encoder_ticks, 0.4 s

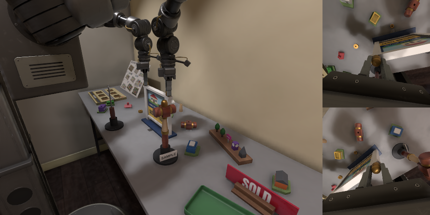R joints 113 6 -130 104 -49 14 -145, 497 -95 245, 0 0 -100, -51 -86 0, 26. L joints 101 17 -111 100 -71 8 140, 517 135 244, 0 0 -100, -53 -85 0, 26. Torso joints 813. Camera 15 -683 489, 55 74 -39, 80 -61 -3
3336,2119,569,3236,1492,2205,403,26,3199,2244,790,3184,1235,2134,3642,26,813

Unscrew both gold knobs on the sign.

3357,2100,529,3239,1540,2217,120,0,3203,2243,783,3186,1242,2137,3944,0,814
